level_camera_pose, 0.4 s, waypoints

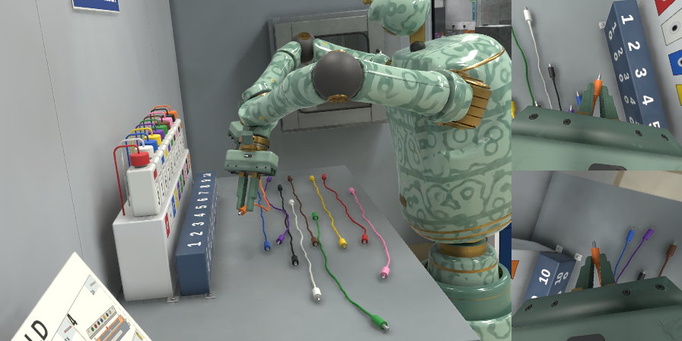R -82 390 1677, -33 88 34, 81 8 58, 12. L -60 388 1197, -22 87 -44, -92 -3 40, 12. Base. Camera 504, -2 25 97, 100 9 0
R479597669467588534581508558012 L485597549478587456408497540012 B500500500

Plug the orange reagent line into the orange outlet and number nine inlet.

R486586662452587508549520585000 L491587584458587474438494579000
